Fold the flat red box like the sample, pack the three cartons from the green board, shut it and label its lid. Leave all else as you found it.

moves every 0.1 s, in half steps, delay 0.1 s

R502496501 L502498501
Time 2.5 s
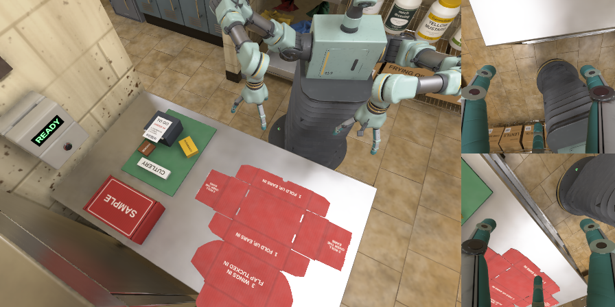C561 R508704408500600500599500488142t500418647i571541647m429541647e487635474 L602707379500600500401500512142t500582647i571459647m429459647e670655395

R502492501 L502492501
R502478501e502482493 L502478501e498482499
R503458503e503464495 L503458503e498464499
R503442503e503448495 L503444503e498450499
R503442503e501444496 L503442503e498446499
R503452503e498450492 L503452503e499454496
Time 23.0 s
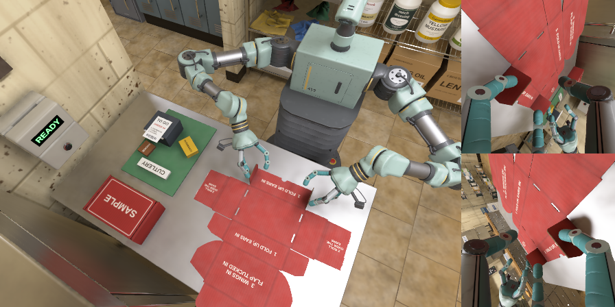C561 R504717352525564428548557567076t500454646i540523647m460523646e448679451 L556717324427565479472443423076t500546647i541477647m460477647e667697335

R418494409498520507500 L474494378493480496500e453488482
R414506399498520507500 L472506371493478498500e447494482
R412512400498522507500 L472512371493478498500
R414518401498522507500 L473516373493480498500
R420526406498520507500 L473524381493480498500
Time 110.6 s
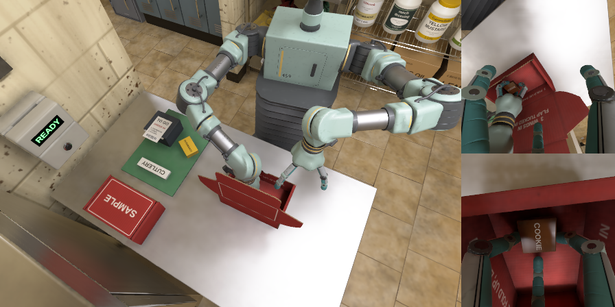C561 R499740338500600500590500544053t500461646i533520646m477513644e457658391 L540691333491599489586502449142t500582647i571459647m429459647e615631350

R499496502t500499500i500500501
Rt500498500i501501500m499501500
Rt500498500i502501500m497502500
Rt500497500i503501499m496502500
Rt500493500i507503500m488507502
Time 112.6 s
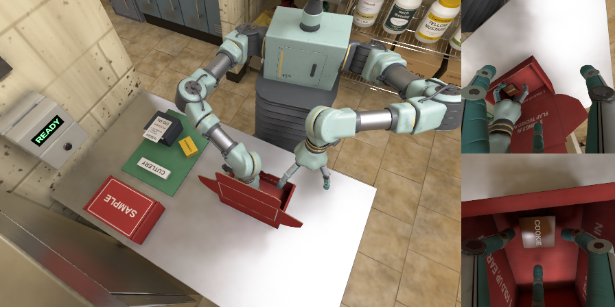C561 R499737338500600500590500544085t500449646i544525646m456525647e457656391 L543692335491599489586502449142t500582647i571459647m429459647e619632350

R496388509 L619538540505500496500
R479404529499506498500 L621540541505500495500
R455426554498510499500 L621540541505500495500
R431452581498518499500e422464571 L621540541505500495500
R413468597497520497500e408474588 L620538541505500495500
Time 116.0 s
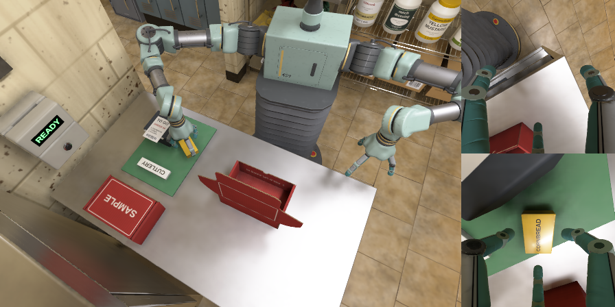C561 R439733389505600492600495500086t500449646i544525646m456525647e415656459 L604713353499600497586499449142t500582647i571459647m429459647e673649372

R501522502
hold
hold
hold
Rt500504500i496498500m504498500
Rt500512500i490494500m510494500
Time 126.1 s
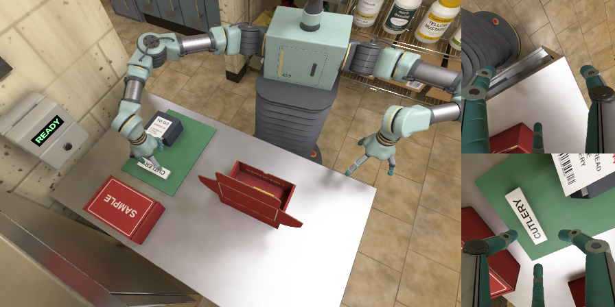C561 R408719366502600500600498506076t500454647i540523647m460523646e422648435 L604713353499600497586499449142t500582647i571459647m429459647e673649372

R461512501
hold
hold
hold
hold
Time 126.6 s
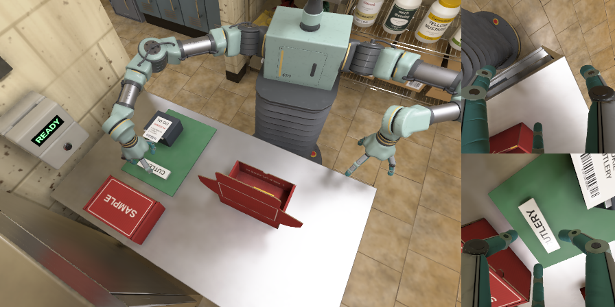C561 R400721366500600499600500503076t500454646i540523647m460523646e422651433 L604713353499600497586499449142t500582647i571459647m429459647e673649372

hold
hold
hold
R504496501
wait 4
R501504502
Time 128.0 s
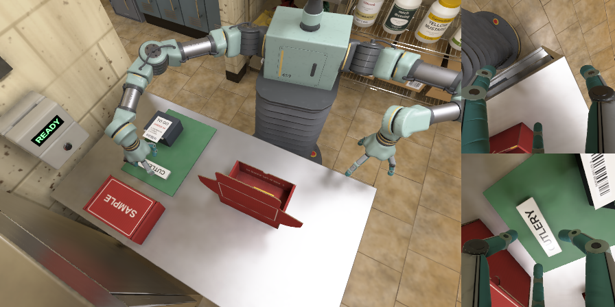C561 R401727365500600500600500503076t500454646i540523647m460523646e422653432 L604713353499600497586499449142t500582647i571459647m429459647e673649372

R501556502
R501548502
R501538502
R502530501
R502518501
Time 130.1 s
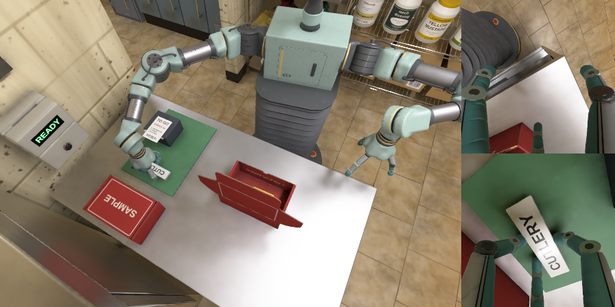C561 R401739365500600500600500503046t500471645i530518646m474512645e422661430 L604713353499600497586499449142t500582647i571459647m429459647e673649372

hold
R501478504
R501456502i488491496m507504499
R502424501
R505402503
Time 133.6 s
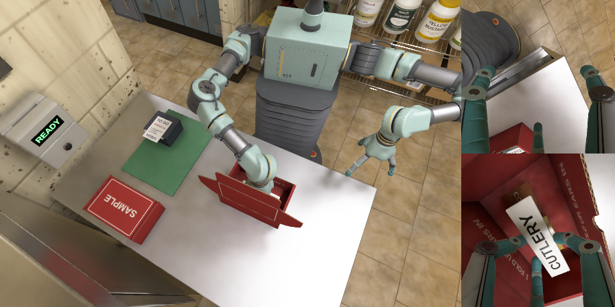C561 R509730331500600501600500505045t500471645i531517647m476511645e468653386 L605713353499600497586499449142t500582647i571459647m429459647e673649372

R499522504
hold
Ri486493496m504500499
hold
hold
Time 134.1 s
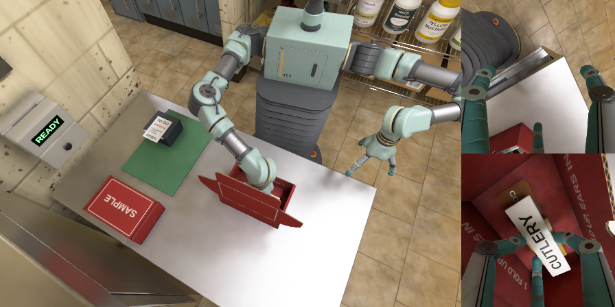C561 R509734331500600500600500505044t500471645i532518647m476511645e468656385 L605713353499600497586499449142t500582647i571459647m429459647e673649372

hold
hold
R495496504
hold
Ri488491496m506502498
hold
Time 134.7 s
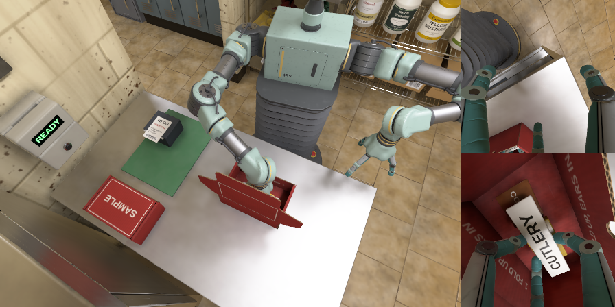C561 R509734331500600500600500505044t500471645i531518647m476510645e467656385 L605713353499600497586499449142t500582647i571459647m429459647e673649372

hold
Rt500503499i491494497m504501499
Rt500501500i497498499m501500500
Rt500499500i500501500m499500500
Rt500498500i501501500m498501500
Rt500496500i502501500m497502500
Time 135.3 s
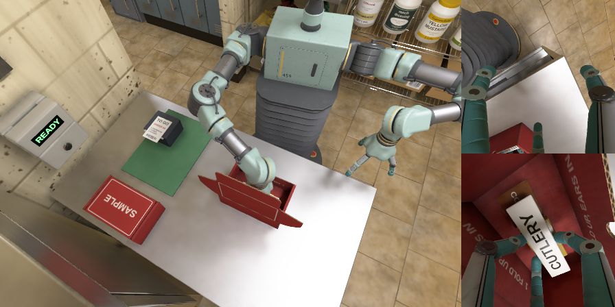C561 R509734331500600500600500505047t500470646i533519647m475510644e467656386 L605713353499600497586499449142t500582647i571459647m429459647e673649372

Rt500495500i503502500m496503500
Rt500491501i506504500m491508502
Rt500492501i504502500m491508502
Ri500501500
Rt500497500
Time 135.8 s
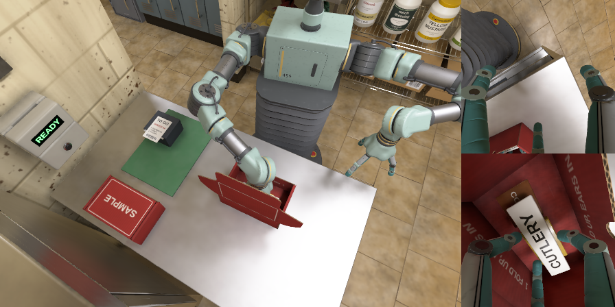C561 R509734331500600500600500505065t500460646i538522647m466518646e467656386 L605713353499600497586499449142t500582647i571459647m429459647e673649372

Rm498502500
hold
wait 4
R499474502
R499448502
R499410502
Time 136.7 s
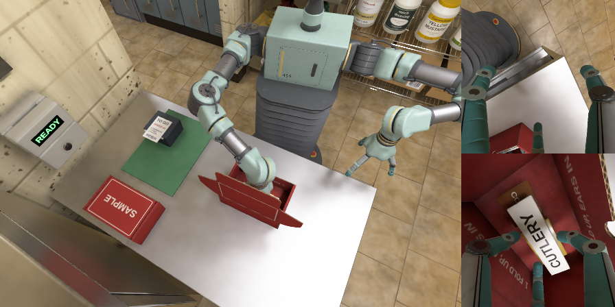C561 R509733331500600501600500505068t500458646i536522647m464520646e467655386 L605713353499600497586499449142t500582647i571459647m429459647e673649372

R498384507
R493376519495500497500
R483384536488504495500
R462408567479508491500
R447428594470512488500
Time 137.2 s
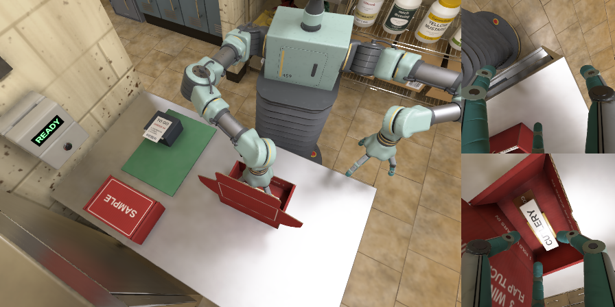C561 R507711334501600497600499504068t500458646i536522647m464520646e465642390 L605713353499600497586499449142t500582647i571459647m429459647e673649372

R437444615465514485500
R435450624462516482500
R434454628462516482500
R437456623462514482500
R447464608469512484500e406518638
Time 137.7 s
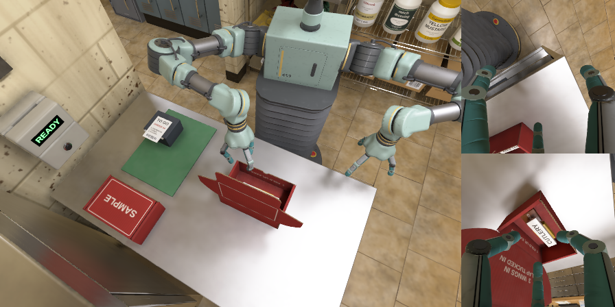C561 R495700356510595470599488495068t500458646i536522647m464520646e437637415 L604713353499600497586499449142t500582647i571459647m429459647e673649372

R459472584475508486500
R475482553 L501498502
hold
hold
R501498504500500500500
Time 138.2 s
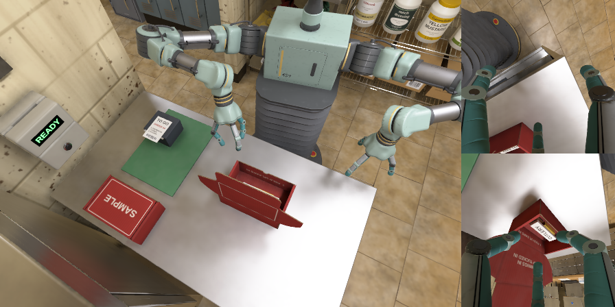C561 R489695369515589457598480493068t500458646i536522647m464520646e424640436 L605713353499600497586499449142t500582647i571459647m429459647e673650372

hold
hold
hold
R491488496497508490500t500508500i492495499m507496500 L477496506498504501500t500492500i493504500m507504500
R480480487494518477500t500512500i489493499m510495500 L448498508494508502500t500488500i490506500m510506500
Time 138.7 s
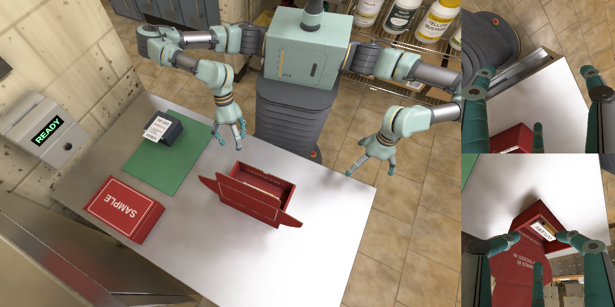C561 R489695369515589457598480493067t500459646i536521647m464520646e424640437 L605713353499600497586499449142t500582647i571459647m429459647e673650372

R464466477491530459500t500512500i489493499m510495500 L408498513490516503500t500489500i490506500m509506500
R453458472489538445500t500504500i497498500m504498500 L378498515487520504500t500492499i491505499m509505499
R445450466490542434500t500503499i495497499m505497499 L360498518485522506500t500494500i490506500m509505500e377468416
R442446464493542429500t500503500i498499500m502499500 L352498520485524506500t500495500i492505500m509505500e363468418
R444446464496540426500i497498500m503498500 L352498520485524506500t500494500i496503500m504502500e353470427
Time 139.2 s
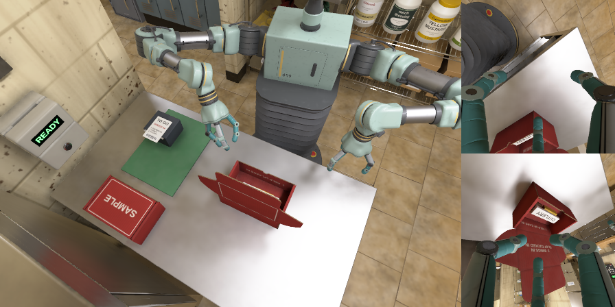C561 R482688363531578446582450474042t500471646i525515646m474515646e418649447 L584713355496599489580497440112t500566647i554469647m445468647e659645361

R446446463498538426500t500499500i499500500m501500500 L352500520485524506500t500493500i497501500m503502500
R448448461501534423500t500503499i494497499m506497499 L354500520485524504500t500500501i494503500m505503500
R449450458503532422500t500501500i499500500m501500500 L354500520485524504500t500489500i479512498m521512498
R456460448505528422500t500504499i496498499m504498499 L354498520483524505500t500498500i501500500m500501500
R464470437509524421500t500500501i502500501m499500501 L353498518483524505500i506497500m495497500
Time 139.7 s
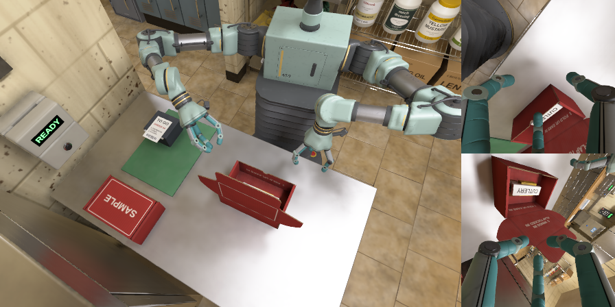C561 R471677355553555435536417458034t500474646i521513646m478513646e415659457 L553713359491598480568491428084t500556647i540477646m459476646e627640348

R472480429511520420500t500501500i497498500m502498500 L353498518482524503500t500503499e343488496
R479486423513516422500t500499501i502501501m499500501 L357500515484522502500e348490507
R492490425511512437500 L370512503486518502500e366500512
R508492431508508454500 L386524486490514503500
R523492450503504474500 L417534469494508502500
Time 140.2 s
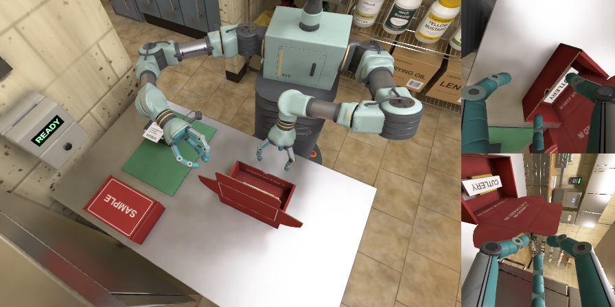C561 R465673340567529431485415450034t500474647i522513646m478512646e415667450 L524714361486595471557484419099t500558646i550471647m450471647e595638348

R534494466 L449538460
R529494484 L476528467
R519496495
hold
hold
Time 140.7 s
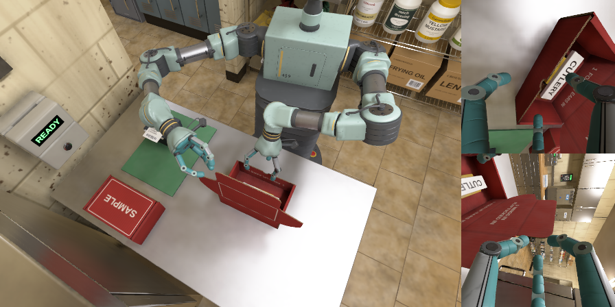C561 R470672334568524431478417449035t500474647i522513647m478512646e417669443 L514720355485594470555483418099t500558646i550471647m450471647e585643348

hold
hold
hold
hold
R506496500 L504498501
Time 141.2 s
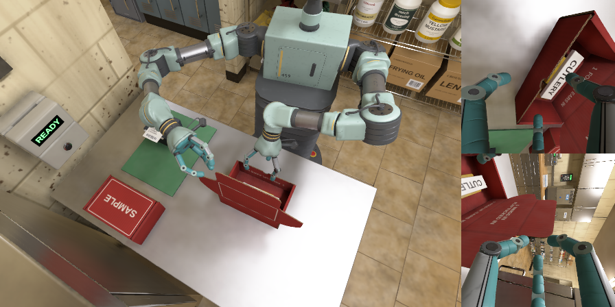C561 R470672334568524431478417449035t500474647i522513647m478512646e417669443 L514720355485594470555483418099t500558646i550471647m450471647e585643348

R508496500 L504496501
hold
hold
hold
R506498500 L502500501
R517498495 L503516503
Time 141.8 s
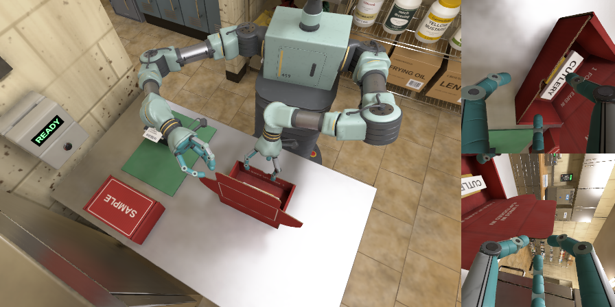C561 R470672333568524431478417449035t500474647i522513647m478512646e417669443 L514720355485594470555483418099t500558646i550471647m450471647e586643348

R528498490499500502500 L503534503
R539496485495498505500 L504542505
R543496484492498508500 L504538505
R546498485487496514500 L504524507
R542498486484494517500 L504514507
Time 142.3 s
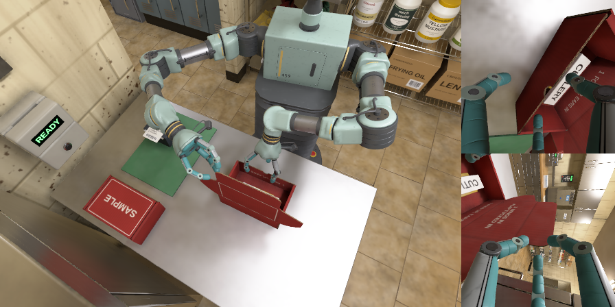C561 R475672331568524431480415451035t500474647i522513647m478512646e418669440 L514726355485594470555483418099t500558646i550471647m450471647e585647347

R531498491485494514500
hold
hold
hold
hold
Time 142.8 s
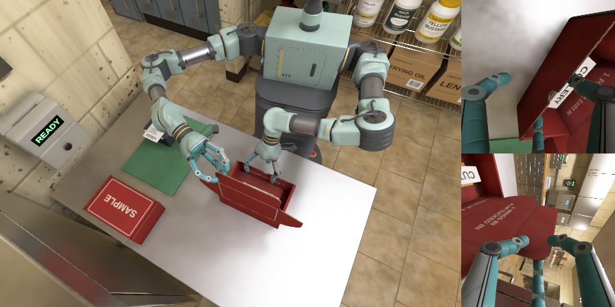C561 R480673329568524431488410457035t500474647i522513647m478512646e419669436 L514728356485594470555483418099t500558646i550471647m450471647e584649347

R505500505474492526500
R508504508446482552500
R511510518425474575500
R514512527417470583500
R516516535415470584500
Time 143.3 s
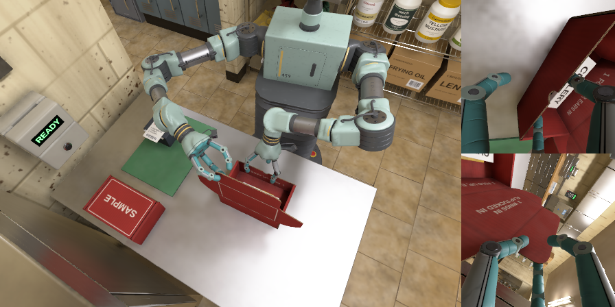C561 R481674330568524431518403484035t500474647i522513647m478512647e419671437 L514728356485594470555483418099t500558646i550471647m450471647e584649347

R519520538414470586500
R519526538414470586500
R518534534413470589500m503501499
R512542530411468589500t500498501m507501499
R509548525409468590500t500496501m510500498
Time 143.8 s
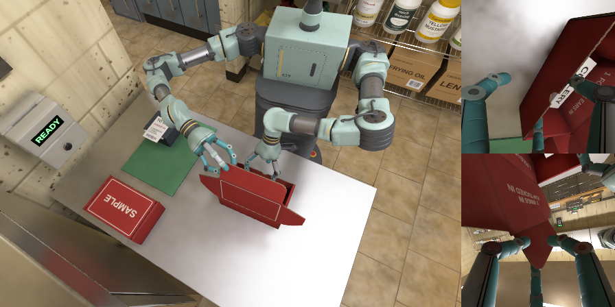C561 R484679337568524430567440544039t500478646i522513647m468512648e418677442 L514728356485594470555483418100t500558646i550471647m450471647e584649347

R504552515409468592500m512499498
R502556508411468589500t500493502m514499497
R498554499416470586500t500493502m516499497
R495550491423472580500m516499496
R494542485429476574500m516500496
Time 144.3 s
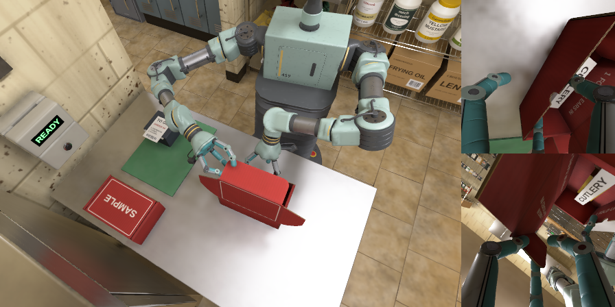C561 R484690340568524431566522572039t500474647i522513647m472511647e418686445 L514728356485594470555483418100t500558646i550471647m449471647e584649347

R494534485439478563500m515501496
R495518491465488537500m515502496
R502502499493498506500m514503496
R509484510531512469500 Lm502499500
R515470517562522439500t500499500e490464503
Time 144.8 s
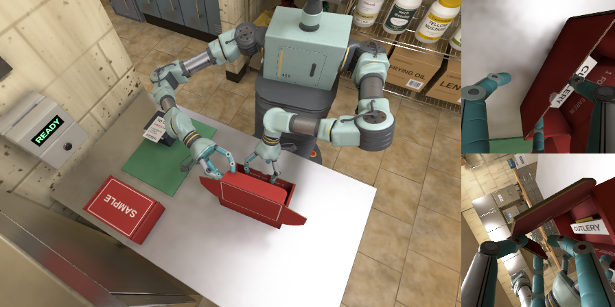C561 R482695338568524430548558566035t500472647i522513647m481513646e420691445 L514728356485594470555483418100t500558646i550471647m449471647e584649347

R517460518581528419500m507501498 L503498503
R517456516591530410500m504501499
R515454510593532408500t500501500m502502500
R512456507595532407500m500502501
R502458506588532413500t500502499m497500501
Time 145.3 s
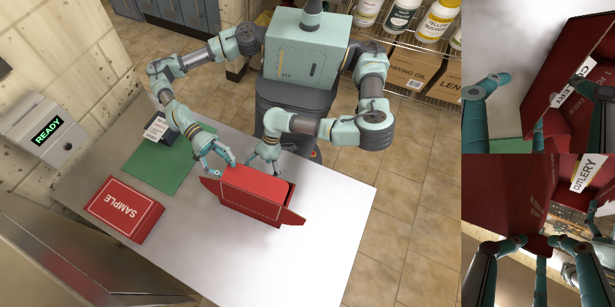C561 R485688340568524431573481565033t500472647i522513647m487515644e418683446 L514728356485594470555483418099t500558646i550471647m450471647e584649347

R490462509580528422500m495499501
R475468515565522436500m494499502
R464476520551518451500t500501500m494498501
R470486519531510469500
hold
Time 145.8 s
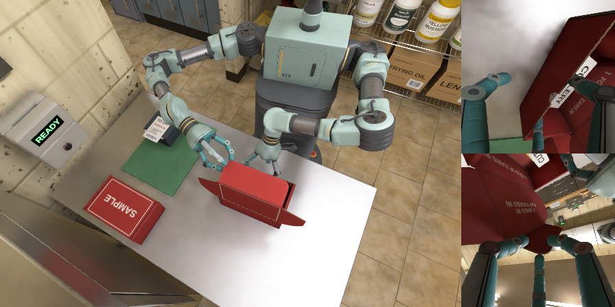C561 R481682342568524430557423529035t500474646i522513647m480514646e416677448 L514728356485594470555483418099t500558646i550471647m450471647e584649347

R495496505
hold
hold
hold
R493496506t500491500i508504500m492504500 L502474499m501500499
R480496510t500483500i515508500m485508500 L503448497
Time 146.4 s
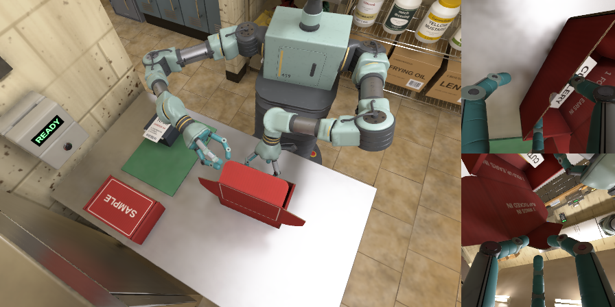C561 R479681343568524431554420525035t500474646i522513647m478513646e416677450 L514728356484594470555483418099t500558646i550471647m450471647e584649347

R461494517501502502500t500476500i521512500m479512500 L510416493499498502500
R448494521501506504500t500476500i522513500m478513500 L524398489497496505500m499500500
R439492525505514509500 L554406470495488512500m499500501
R437492526508522514500 L583424448493478519500e615464497
R438492523512526520500 L603442432492472525500e644482495
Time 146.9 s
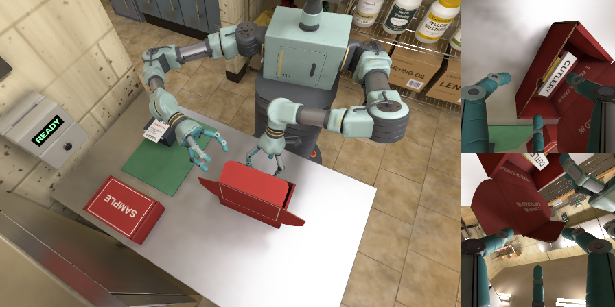C561 R470681346566526429556421523093t500444647i547527647m453527647e415676456 L517714354483593468557483420099t500558646i550471647m450471646e591640348

R439494519512530522500 L613448423492470529500
R438494509512530522500 L615450422492468531500
R435496497512532520500 L613450423492468531500
R436498487512532520500 L611450423492470531500
R434500479512532520500 L613450423492470531500e651528537
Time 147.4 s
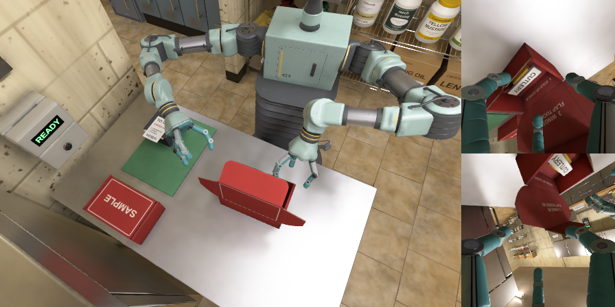C561 R457681349546540421569428504100t500442647i550529647m450529646e414669464 L539702338472587459575493434099t500558646i550471647m450471647e623639348

R437500476512532522500 L613452423495472533500e648534546
R437498474512532522500 L615452422495472535500e640540554
R439498473512532522500 L611452421495472535500e628544558
R439498473512532520500 L604456417495472535500e607546555
R439500473512532520500 L570472402498474536500e563546532
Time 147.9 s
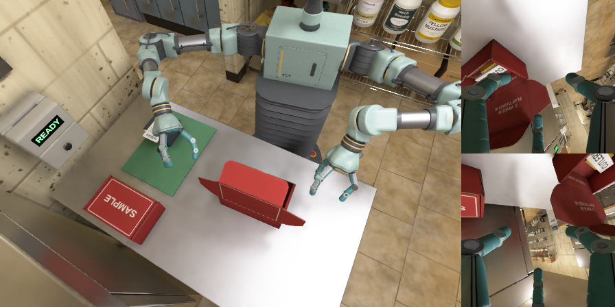C561 R442682344521552417577439482100t500442647i550529647m450529646e414665461 L560693321462578449586510451099t500558646i550471647m450471647e653646357

R443504474512532520500 L534490383498476536500
R466516474510532522500 L503504368498476536500
R491530474510530520500 L485510363498478536500
R518542476507526517500e513490442 L463514375498482532500e446540457
R531546479506520513500 L443516393499486525500e428532450
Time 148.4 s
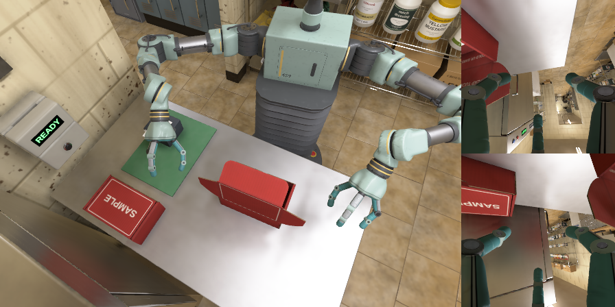C561 R432685339495560420578453460100t500442647i550529647m450529646e415662453 L567690297454566441588532466099t500558646i550471647m450471647e660655359

R533542483 L431516424e422520451
R526534489 L432514450e426510458
R517522493 L451508474e446508471
hold
hold
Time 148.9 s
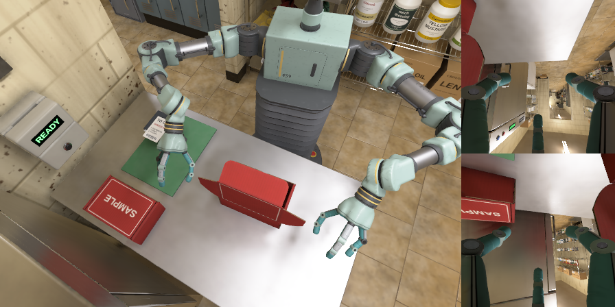C561 R437693335485561423577458452100t500442647i550529647m450529646e417662445 L555693280450561439586542472099t500558646i550471647m450471647e647659351

hold
hold
L501498502
hold
hold
